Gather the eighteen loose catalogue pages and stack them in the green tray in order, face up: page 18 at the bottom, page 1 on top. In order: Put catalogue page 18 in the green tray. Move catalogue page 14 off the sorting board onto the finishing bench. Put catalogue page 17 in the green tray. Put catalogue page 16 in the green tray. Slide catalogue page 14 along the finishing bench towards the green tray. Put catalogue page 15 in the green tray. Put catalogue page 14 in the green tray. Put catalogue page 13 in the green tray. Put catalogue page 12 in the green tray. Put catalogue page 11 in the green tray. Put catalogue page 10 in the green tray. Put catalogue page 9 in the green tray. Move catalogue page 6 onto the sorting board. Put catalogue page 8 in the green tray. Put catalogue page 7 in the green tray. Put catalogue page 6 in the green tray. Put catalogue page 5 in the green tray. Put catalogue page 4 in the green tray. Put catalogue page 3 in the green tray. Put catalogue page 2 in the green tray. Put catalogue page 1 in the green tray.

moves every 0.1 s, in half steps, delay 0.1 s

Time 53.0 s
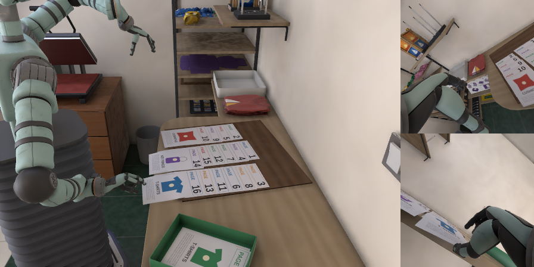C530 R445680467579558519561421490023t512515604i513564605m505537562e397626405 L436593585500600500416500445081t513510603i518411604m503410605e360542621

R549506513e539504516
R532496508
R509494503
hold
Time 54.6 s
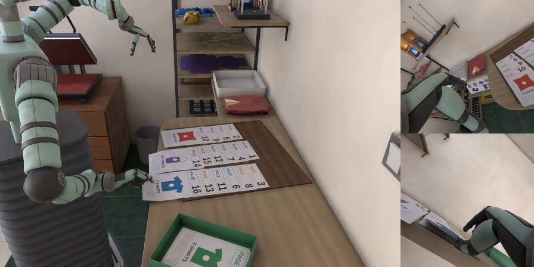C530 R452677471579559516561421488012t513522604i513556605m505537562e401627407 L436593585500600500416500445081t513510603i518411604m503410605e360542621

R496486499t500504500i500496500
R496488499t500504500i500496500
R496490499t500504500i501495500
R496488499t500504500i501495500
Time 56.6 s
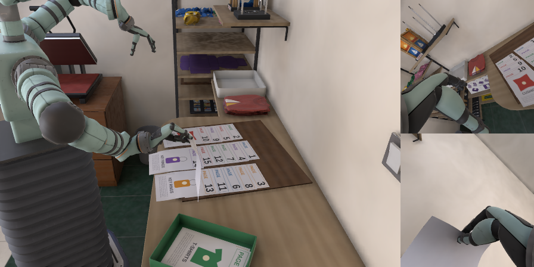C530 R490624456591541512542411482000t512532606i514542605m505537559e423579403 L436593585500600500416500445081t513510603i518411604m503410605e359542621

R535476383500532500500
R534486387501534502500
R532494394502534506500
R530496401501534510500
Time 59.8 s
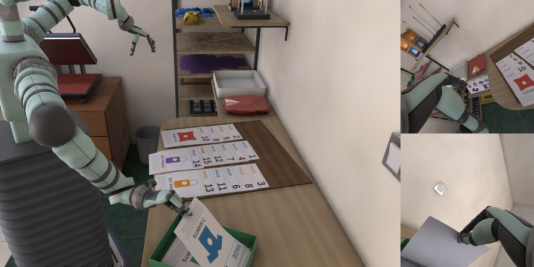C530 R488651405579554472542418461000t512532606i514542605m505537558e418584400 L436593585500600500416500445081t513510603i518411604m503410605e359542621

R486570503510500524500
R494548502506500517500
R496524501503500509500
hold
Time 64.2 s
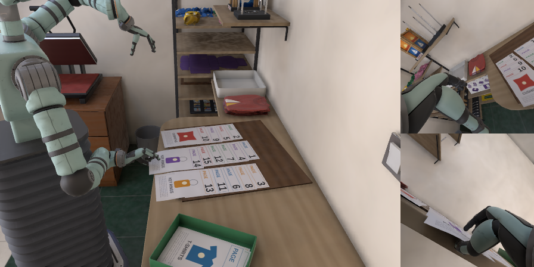C530 R452682512580559513560421486015t513520604i513558605m505537562e406650439 L436593585500600500416500445081t513510603i518411604m503410605e360542621

R496472499t500503500i500496500e500498494
R496476499t500504500i500495500e499500496
R496480499499502498500t500504500i501495500e499500498
R497484499t500504500i501495500e498500501
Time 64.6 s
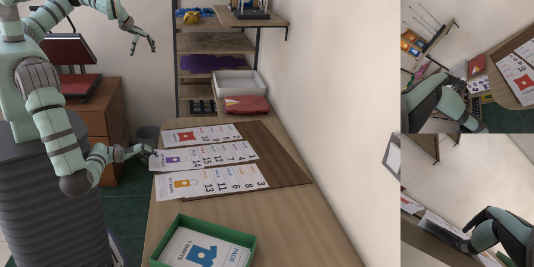C530 R451677512580559513560421486008t513524604i513552605m505537562e406649437 L436593585500600500416500445081t513510603i518411604m503410605e360542621

R498488501500500500500t500504500i501495500
R496490501t500504500i500495500
R496490499t500504500i500495500
R496488499t500504500i501495500
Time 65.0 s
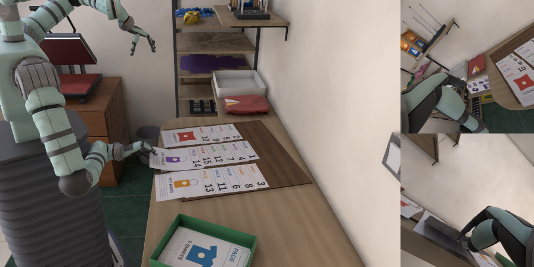C530 R451674512580559513560421486000t513529604i514546606m505537562e405649437 L436593585500600500416500445081t513510603i518411604m503410605e360542621

R498484501t500504500i501495499
R504468501499500498500t500504500i501495498
R513448500501500496500t500504500i501495498
R524426503501500496500t500506500
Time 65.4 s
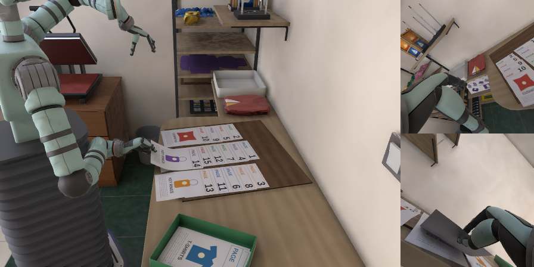C530 R452669512580558513560421486000t513531605i514543605m505537562e405649436 L436593585500600500416500445081t513510603i518411604m503410605e360542621

R535412505501500496500i500497499
R549410509502500493500t500505499i500499500e547482503
R558412510502500493500t500507498i500496499m500500498e558476508
R566418508501500496500m500500497e560470510
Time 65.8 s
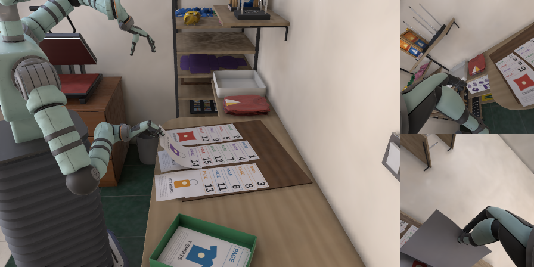C530 R461651513582555513557419485000t512533606i514544606m505537562e412646436 L436593585500600500416500445081t513510603i518411604m503410605e360542621

R573422503501500496500i501494498e565462504
R577428489t501507498m500500498e566450491
R577436470
R557450431499498498500m500500499
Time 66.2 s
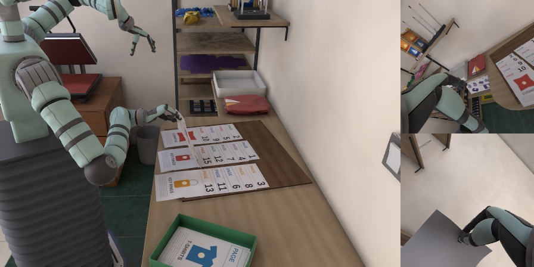C530 R479635512583554513555418485000t512533605i514544606m505537559e426637436 L436593585500600500416500445081t513510603i518411604m503410605e359542621

R531468391499494498500
R510482379501492497500
R500488386501492497500
R496494404500492500500
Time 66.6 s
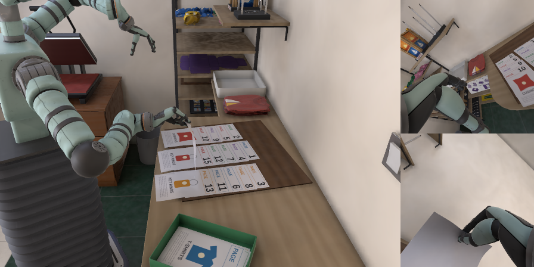C530 R485629490583553518555417488000t512533605i514544606m505537558e429614415 L436593585500600500416500445081t513510603i518411604m503410605e359541621

R492500425498494501500
R492518458
R487536487
R456538489
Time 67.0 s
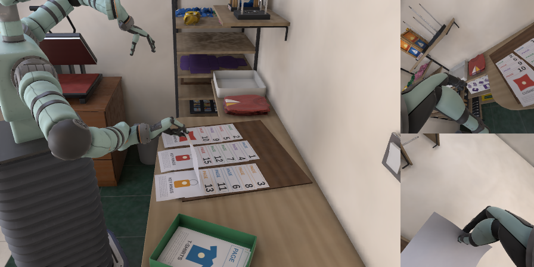C530 R484633477582553521556417491000t512533605i514544606m505537558e424596404 L436593585500600500416500445081t513510603i518411604m503410605e359542621

R424534481
R413534478
R413540480
R421552484501500502500
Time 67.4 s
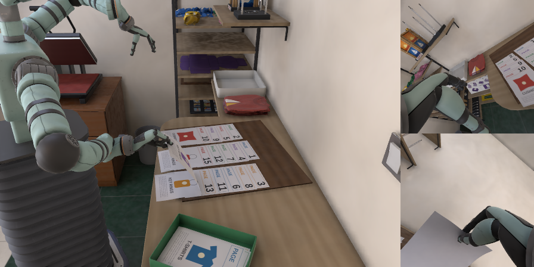C530 R469640472582553521556417490000t512533605i514544606m505537558e417600401 L436593585500600500416500445081t513510603i518411604m503410605e359542621

R432564487499500504500e458542493
R448574490497500511500
R464582493496500518500
R475588494494498521500
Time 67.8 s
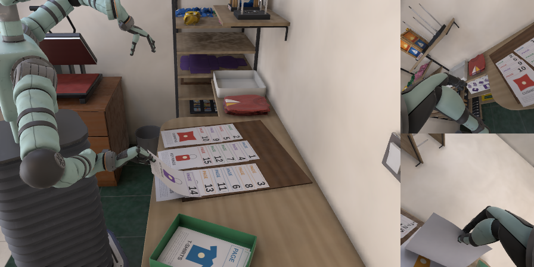C530 R456656469579558520561421491000t512533605i514544606m505537558e407610399 L436593585500600500416500445081t513510603i518411604m503410605e360542621

R480586496494498519500
R487568498496500514500
R494546500497500511500
R496522501
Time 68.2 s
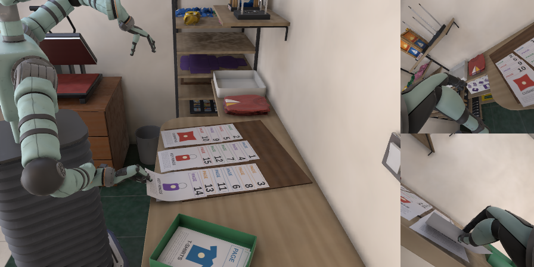C530 R452674469571568518570428494000t512533605i514544606m505537558e405617402 L436593585500600500416500445081t513510603i518411604m503410605e360542621

hold
hold
hold
R496494499t501504499i501496499
R491492499t500495500i499505501m500500502
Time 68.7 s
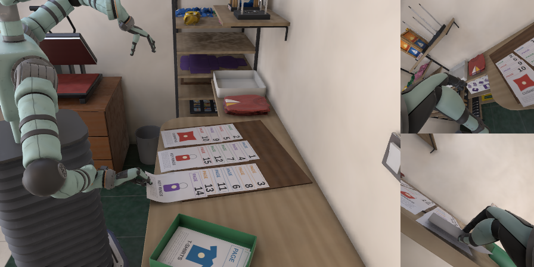C530 R452676469570569518571430495000t512533605i514544606m505537558e405618403 L436593585500600500416500445081t513510603i518411604m503410605e360542621

R463484491t500485499i498515500m500500503
R437478489t500482499i498521500m500500504
R440478516i499516499
R461478547i500508499
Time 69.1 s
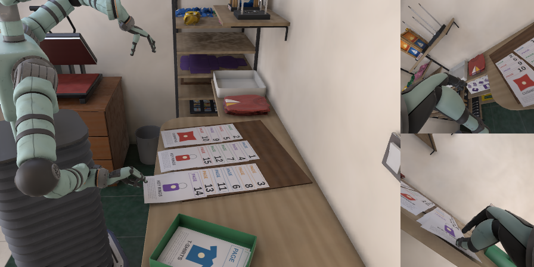C530 R445673467570570518571430495011t512522605i513556607m505537561e401617400 L436593585500600500416500445081t513510603i518411604m503410605e360542621

R507482559e506538523
R552488561500498500500
R576490565501494502500
R584490569501494502500
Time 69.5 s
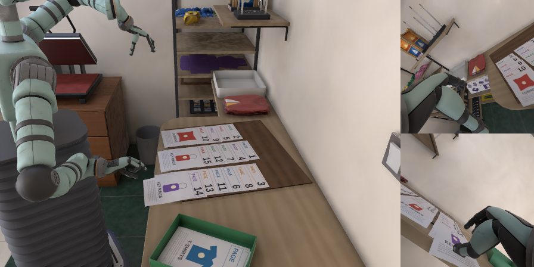C530 R448670481569569519571430495023t512515604i513564606m505537563e404626407 L436593585500600500416500445081t513510603i518411604m503410605e360542621

R585490571500496500500
R583492572500496500500
R583494572501494502500
R583494572501494502500
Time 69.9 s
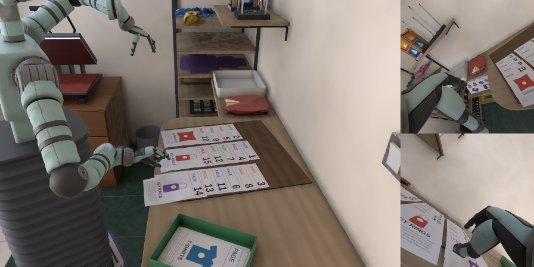C530 R465669495569570521572430497023t512515604i513564606m505537563e414630416 L436593585500600500416500445081t513510603i518411604m503410605e360542621

R585498571500494500500e561506564
R585502571500494500500
R578504565
R565508556501496502500
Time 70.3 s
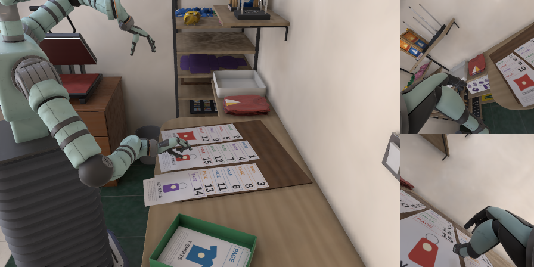C530 R485670511568570523572430501023t512515604i513564606m505537563e427633430 L436593585500600500416500445081t513510603i518411604m503410605e359541621

R548512543
R533514529
R515518514500498500500
R503520501
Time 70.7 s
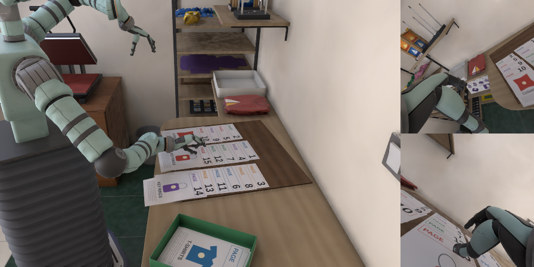C530 R497673521567570525572431502023t512515604i513564606m505537563e432634441 L436593585500600500416500445081t513510603i518411604m503410605e359541621

R497512497
R493504498
R480500496
R464498493
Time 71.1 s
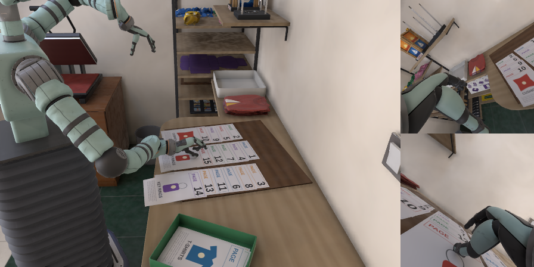C530 R497676521567570525572431502022t512516604i513564606m505537563e432635443 L436593585500600500416500445081t513510603i518411604m503410605e359541621

R448498490
R441494488
R457480491t500497501
R475470494
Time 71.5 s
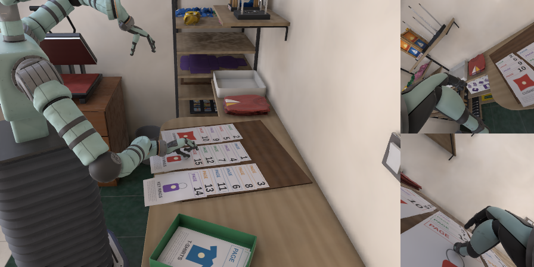C530 R487676519566570525572431502022t512516604i513564606m505537563e428637438 L436593585500600500416500445081t513510603i518411604m503410605e359541621

R457478491501504496500
R429490488501508491500t500501500e461524492
R415496486503510491500e449532494
R413498487503510491500
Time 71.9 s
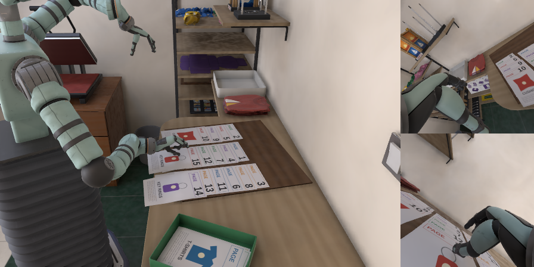C530 R477672517569568523570429500024t512514605i513564606m505537563e422639435 L436593585500600500416500445081t513510603i518411604m503410605e359541621

R413500487503510489500
R413500487503510489500
R415500484503510489500
R417502485503510491500
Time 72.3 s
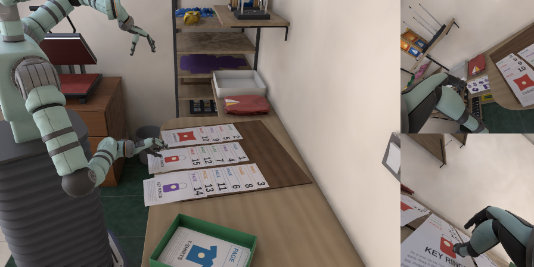C530 R458672514575563520565424493023t512515605i513564606m505537563e407647434 L436593585500600500416500445081t513510603i518411604m503410605e359541621

R430522487502506493500
R448542490
R477554495e494508513
R507552502
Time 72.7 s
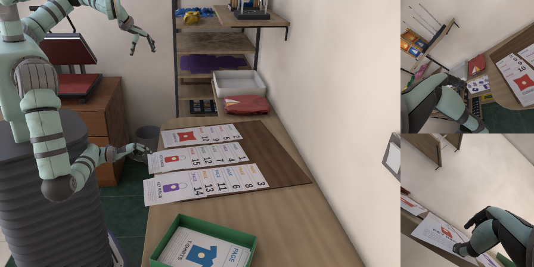C530 R443677510579558517560421489023t512515605i513564606m505537563e393651434 L436593585500600500416500445081t513510603i518411604m503410605e360542621

R537530509
R550506511
R532498506
R507496502
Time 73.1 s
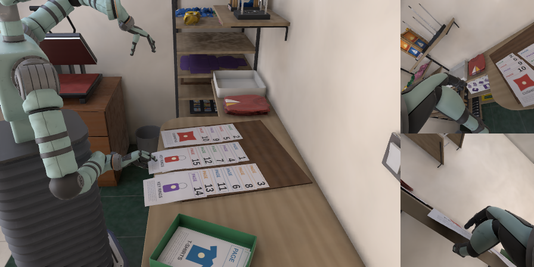C530 R450685512580558517560421489023t512515605i513564606m505537563e399652438 L436593585500600500416500445081t513510603i518411604m503410605e360542621

hold
R497496499
Rt500504500i500496500
R501492502500502500500t500506500i500494500
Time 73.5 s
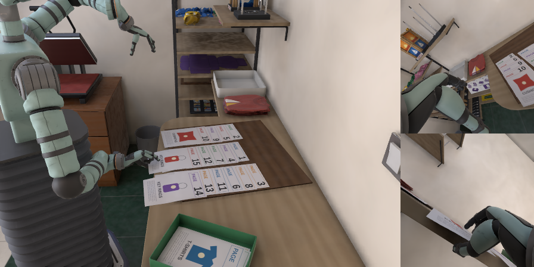C530 R451685512579558517560421489023t512515605i513564606m505537563e400651438 L436593585500600500416500445081t513510603i518411604m503410605e359542621

R502486506i500494500
R499480503500502500500t500506500i500494500
R496474499t500506500i500494500
R496472499t500505500i500494500
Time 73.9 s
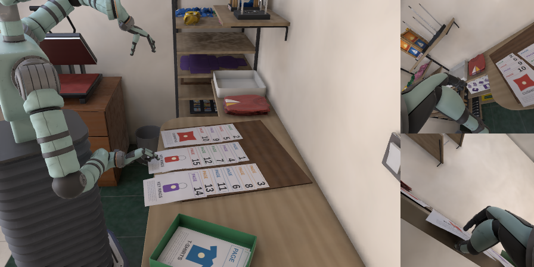C530 R451683513579559516561421489014t513521605i513557606m505537563e400652438 L436593585500600500416500445081t513510603i518411604m503410605e360542621

R496472499t500506500i500493500
R496476499t500506500i501493500
R497482499t500506500i501493500
R497486499t500506499i501493499
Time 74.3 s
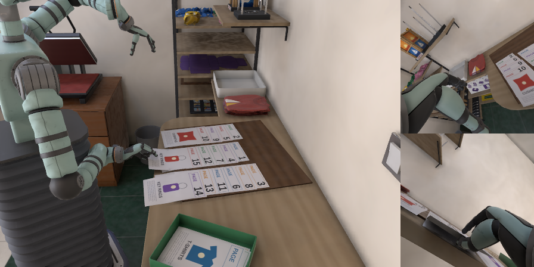C530 R450677513579559516561421489003t513528605i513550606m505537563e399651436 L436593585500600500416500445081t513510603i518411604m503410605e359542621

R496488499t500506500i501493499
R496488499t500506500i501494499
R497490499t500506500e508496497
R497490499t500508499i501494498
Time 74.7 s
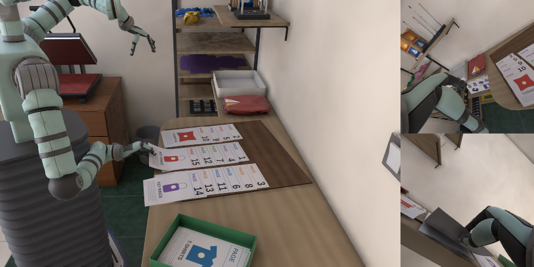C530 R450675513579559516561421489000t513533606i514544606m505537563e399651436 L436593585500600500416500445081t513510603i518411604m503410605e360542621

R498484501t501507497m500500499
R504466501503500495500t501508497i501494498m500500498
R511448503503500489500t501509497i501493497m500500497
R523428505503500482500m500500497
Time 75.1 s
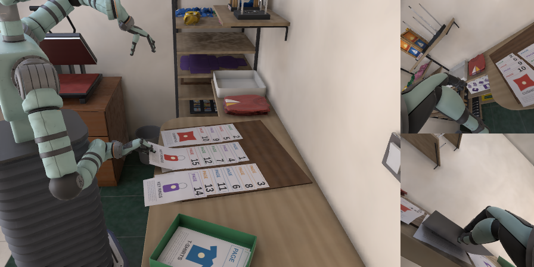C530 R451671513580558516559420488000t513532606i514542605m505537562e399650435 L436593585500600500416500445081t513510603i518411604m503410605e360542621

R536412507504500480500
R547410510506496479500e552482498
R556414509506490479500m500500499
R566420508504484482500
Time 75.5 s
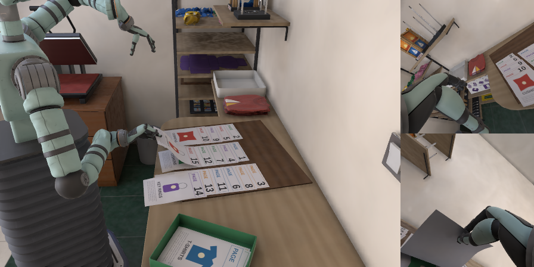C530 R459653515587545519548413486000t513532606i514542605m506537559e406648435 L436593585500600500416500445081t513510603i518411604m503410605e360542621

R574426501502480487500
R580430486503478491500
R579434465504476494500
R561440431501486497500
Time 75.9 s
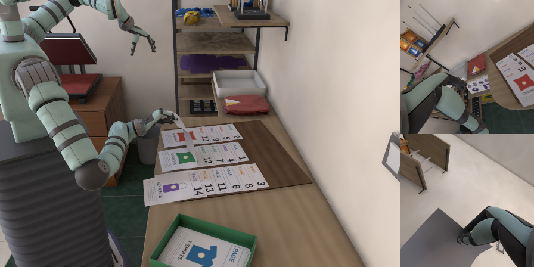C530 R476636515588535533540409490000t513532606i514542605m506537558e424634429 L436593585500600500416500445081t513510603i518411604m503410605e359542621

R540446398
R529454383499504498500e498374423
R527464379499506498500
R527470379499508498500
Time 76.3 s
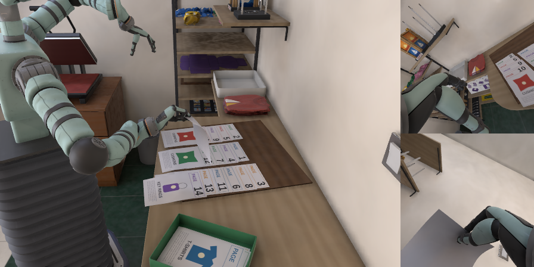C530 R487625495586534538540409492000t513532606i514542605m506537558e429606411 L436593585500600500416500445081t513510603i518411604m503410605e359541621

R527474379500510500500
R527480377500512500500
R526486375499514498500
R524490376500518500500
